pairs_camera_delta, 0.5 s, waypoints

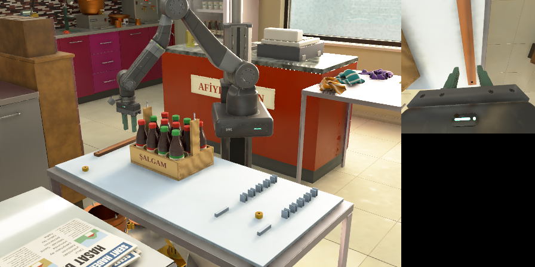R -316 -23 1962, 2 94 34, -79 -20 58, 43. Base. Camera 724, -2 -94 -34

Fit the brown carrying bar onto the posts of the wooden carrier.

position x=-3 y=+24 z=+15 rotation rx=+0.0 ry=-0.9 rz=-0.4 | base forward=+0 left=+0 turn_left=+0.0
